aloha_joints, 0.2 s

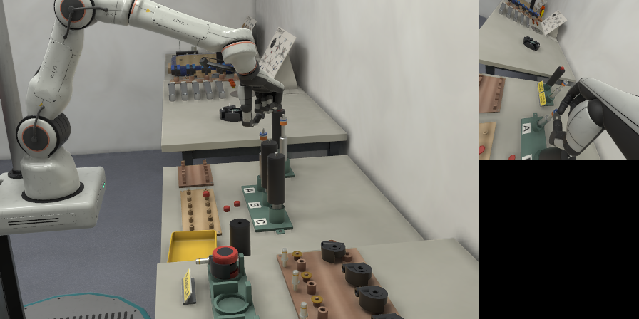R joints 9 17 93 -120 -68 117, 655 40 231, 0 2 -100, 59 81 2, 5, tips 24 46 155, 26 83 157, 9 63 95, -14 59 84, -31 58 76. Torso joints 397. Base. Camera 425 -1483 701, 11 93 -35, 99 -13 -3
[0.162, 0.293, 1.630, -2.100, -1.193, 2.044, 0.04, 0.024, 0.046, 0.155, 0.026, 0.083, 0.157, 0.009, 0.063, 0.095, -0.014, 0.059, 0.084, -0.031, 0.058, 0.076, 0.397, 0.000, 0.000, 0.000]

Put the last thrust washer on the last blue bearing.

[0.103, 0.321, 1.591, -2.147, -1.089, 2.125, 0.00, 0.025, 0.050, 0.153, 0.026, 0.080, 0.156, 0.009, 0.063, 0.095, -0.014, 0.059, 0.085, -0.030, 0.058, 0.076, 0.397, 0.000, 0.000, 0.000]
